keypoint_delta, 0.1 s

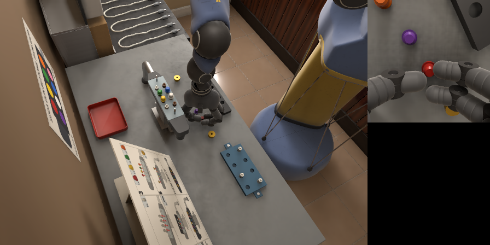R 109 750 447, 13 99 -2, 98 -13 -13, 2, tips 0 -14 159, 15 14 161, -15 8 158. Base. Camera 769, 5 86 50, 100 -6 0

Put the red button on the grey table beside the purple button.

R499506501506499497497500498t500504497i500494497m500500500 B500500500
